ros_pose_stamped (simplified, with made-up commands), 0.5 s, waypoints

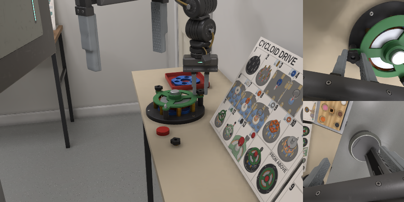R 394 -203 378, 0 0 -100, -66 -76 0, 110. L 503 443 68, 0 0 -100, -100 2 0, 26. Base. Camera 491 -701 511, -12 91 -38, 99 11 -5
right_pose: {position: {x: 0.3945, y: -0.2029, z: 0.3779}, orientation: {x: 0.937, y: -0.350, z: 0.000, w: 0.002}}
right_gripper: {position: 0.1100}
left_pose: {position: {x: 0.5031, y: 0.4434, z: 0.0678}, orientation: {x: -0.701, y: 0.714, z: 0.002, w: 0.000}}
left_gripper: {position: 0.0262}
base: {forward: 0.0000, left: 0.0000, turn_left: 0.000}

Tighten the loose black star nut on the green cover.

right_pose: {position: {x: 0.3947, y: -0.2032, z: 0.3776}, orientation: {x: 0.937, y: -0.350, z: 0.000, w: 0.002}}
left_pose: {position: {x: 0.5043, y: 0.4433, z: 0.0675}, orientation: {x: -0.543, y: 0.840, z: 0.002, w: 0.001}}
left_gripper: {position: 0.0003}
base: {forward: 0.0000, left: 0.0000, turn_left: -0.001}
